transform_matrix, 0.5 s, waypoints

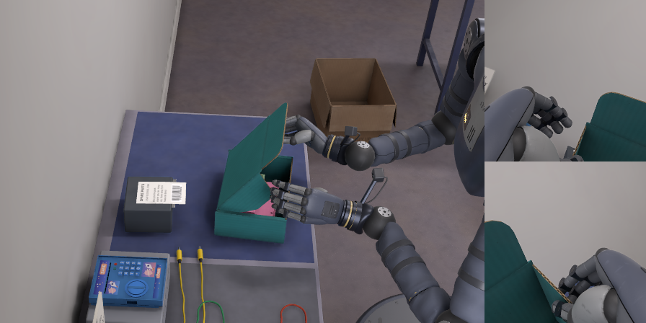R 543 -149 140, 93 33 -18, 37 -87 32, 0, tips 17 41 124, 22 58 126, 4 52 125, -12 49 121, -28 51 109. L 503 79 181, 84 -51 -18, -51 -64 -57, 36, tips 15 -22 125, 21 -73 126, 4 -73 125, -12 -73 121, -28 -75 109. Base. Camera 519 1294 1249, 5 -77 -64, -99 -11 5
right matrix: 0.045 0.374 0.926 0.543 0.367 -0.869 0.333 -0.149 0.929 0.325 -0.177 0.140; gripper: 0.000; thumb: 0.017 0.041 0.124; index: 0.022 0.058 0.126; middle: 0.004 0.052 0.125; ring: -0.012 0.049 0.121; little: -0.028 0.051 0.109
left matrix: -0.176 -0.512 0.841 0.503 -0.570 -0.643 -0.511 0.079 0.802 -0.569 -0.178 0.181; gripper: 0.036; thumb: 0.015 -0.022 0.125; index: 0.021 -0.073 0.126; middle: 0.004 -0.073 0.125; ring: -0.012 -0.073 0.121; little: -0.028 -0.075 0.109
base: 0.000 0.000 0.000

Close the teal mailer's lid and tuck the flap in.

right matrix: 0.050 0.383 0.922 0.545 0.375 -0.863 0.338 -0.150 0.926 0.329 -0.187 0.136; thumb: 0.011 0.053 0.119; index: 0.021 0.046 0.122; middle: 0.004 0.050 0.123; ring: -0.012 0.050 0.121
left matrix: -0.408 -0.501 0.763 0.516 -0.706 -0.357 -0.612 0.071 0.579 -0.788 -0.208 0.292; gripper: 0.038; thumb: 0.015 -0.021 0.125; index: 0.021 -0.072 0.125; ring: -0.012 -0.074 0.121; little: -0.028 -0.076 0.109
